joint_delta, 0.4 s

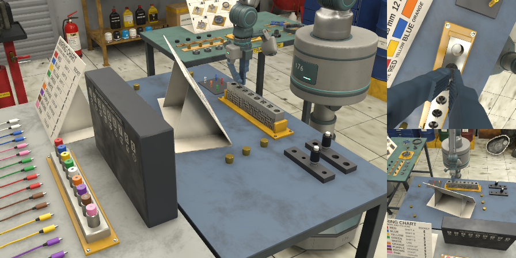R joints -5 37 115 -1 28 -85, 514 39 108, -2 -1 -100, -100 -1 2, 3. Torso joints 305. Base. Camera 1344 1219 726, -40 -77 -50, -88 48 -2

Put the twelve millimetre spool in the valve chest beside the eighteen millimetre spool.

R499516501499482501497 B500500500
